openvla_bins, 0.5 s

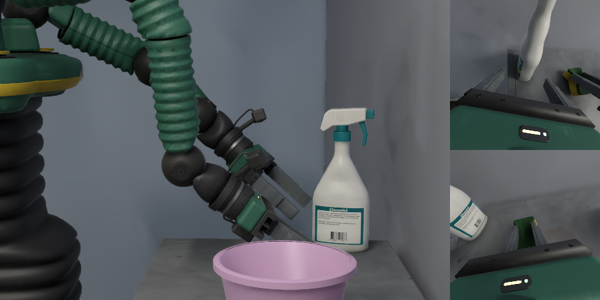R 147 170 1231, 82 56 12, 4 14 -99, 32. L 140 106 1426, 73 67 -14, -32 14 -94, 99. Camera 394, 0 -99 -15

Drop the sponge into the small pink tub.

128 144 123 128 128 127 68 128 128 128 128 128 128 229
